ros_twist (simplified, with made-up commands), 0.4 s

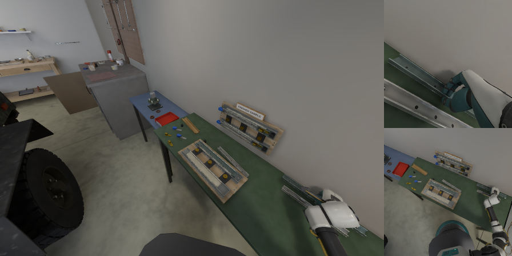R 445 -538 18, 17 -14 -97, 74 -63 22, 5, tips 15 37 124, 24 57 126, 6 58 126, -10 40 66, -21 39 59. Base. Camera 74 12 698, 75 16 -64, 20 -98 0

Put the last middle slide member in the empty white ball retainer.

twist: {linear: {x: 0.000, y: 0.000, z: 0.000}, angular: {x: 0.00, y: 0.00, z: 0.00}}
gripper: {position: 0.000}
thumb: {thumb_x: 0.003, thumb_y: 0.016, thumb_z: -0.004}
index: {index_x: -0.002, index_y: -0.011, index_z: -0.002}
middle: {middle_x: 0.000, middle_y: -0.011, middle_z: -0.003}
ring: {ring_x: 0.000, ring_y: 0.000, ring_z: 0.000}
little: {little_x: 0.000, little_y: 0.000, little_z: 0.000}
cmd_vel: {linear: {x: 0.000, y: 0.000}, angular: {z: 0.000}}
